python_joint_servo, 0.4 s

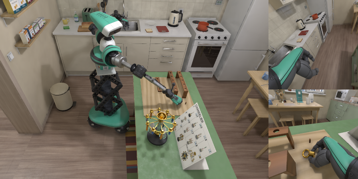R joints 100 59 -148 60 78 -3 96, 594 -560 33, 40 32 -86, 61 -79 -2, 8, tips 15 30 124, 16 62 125, 6 44 67, -10 40 58, -21 40 53. L joints 122 113 -78 134 88 -90 54, 327 404 380, 13 -23 -97, -87 -50 0, 16, tips 15 -25 124, 15 -69 126, 6 -43 74, -10 -40 66, -22 -39 59. Torso joints 289. Base. Camera -218 -1558 1278, 24 69 -68, 95 -29 4
right.servo_j([1.743, 1.023, -2.575, 1.050, 1.357, -0.061, 1.677])
right.gripper.move(0.008)
right.move_thumb(0.015, 0.030, 0.124)
right.move_index(0.016, 0.062, 0.125)
right.move_middle(0.006, 0.044, 0.067)
right.move_ring(-0.010, 0.040, 0.058)
right.move_little(-0.021, 0.040, 0.053)
left.servo_j([2.124, 1.979, -1.362, 2.345, 1.528, -1.571, 0.946])
left.gripper.move(0.016)
left.move_thumb(0.015, -0.025, 0.124)
left.move_index(0.015, -0.069, 0.126)
left.move_middle(0.006, -0.043, 0.074)
left.move_ring(-0.010, -0.040, 0.066)
left.move_little(-0.022, -0.039, 0.059)
torso.move(0.289)
base.move(0.000, 0.000, 0.000)

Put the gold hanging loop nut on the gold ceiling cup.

right.servo_j([1.756, 1.025, -2.582, 1.057, 1.383, -0.064, 1.651])
right.gripper.move(0.000)
right.move_thumb(0.016, 0.043, 0.121)
right.move_index(0.017, 0.052, 0.122)
right.move_middle(0.006, 0.045, 0.063)
right.move_ring(-0.010, 0.041, 0.057)
right.move_little(-0.021, 0.041, 0.051)
left.move_index(0.015, -0.069, 0.125)
left.move_middle(0.006, -0.043, 0.075)
left.move_little(-0.021, -0.040, 0.059)
